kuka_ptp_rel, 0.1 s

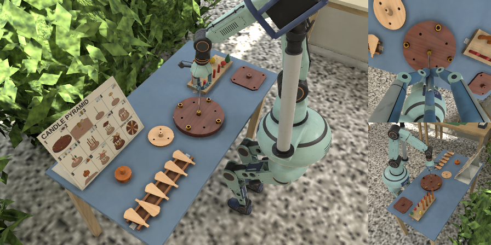R joints -24 0 120 -6 50 126, 326 142 214, 0 -1 -100, -14 -99 1, 2, tips 0 -8 147, 8 4 147, -8 5 146. Torso joints 195. Base. Camera -169 1066 1186, 34 -55 -76, -84 -54 1

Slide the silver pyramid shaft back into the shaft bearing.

GRIP(0.0)
SET_thumb({thumb_x 0.0, thumb_y -4.9, thumb_z 2.5})
SET_index({index_x 5.2, index_y 4.2, index_z 3.0})
SET_middle({middle_x -4.7, middle_y 2.8, middle_z 3.4})
